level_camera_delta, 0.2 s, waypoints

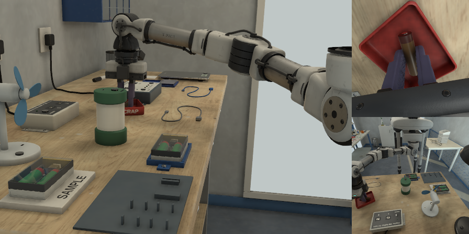R -138 265 1166, -1 100 0, 99 1 -16, 17. Camera 291, 1 25 97, 100 -3 0

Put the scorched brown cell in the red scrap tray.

R500501500500500500509
